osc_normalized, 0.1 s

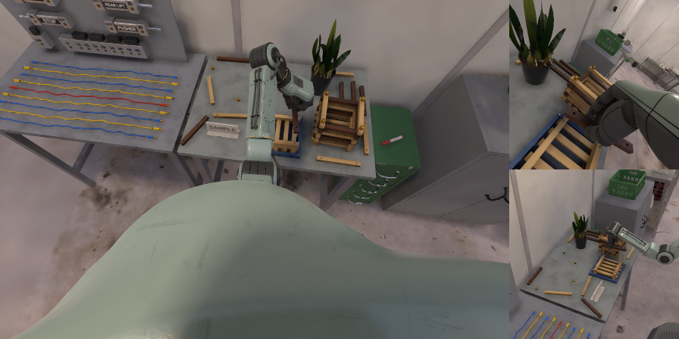R 654 -278 194, 8 -2 -100, -22 -97 0, 12, tips 19 38 149, 31 69 151, 8 70 150, -14 51 68. Base. Camera 92 -14 878, 43 -8 -90, -19 -98 0

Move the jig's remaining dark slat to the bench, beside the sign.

[-0.007, 0.150, 0.006, -0.001, 0.006, 0.170, 1.00, 0.000, 0.000, 0.000, 0.000, 0.000, 0.000, 0.000, 0.000, 0.000, 0.000, 0.000, 0.000, 0.000, 0.000, 0.000]
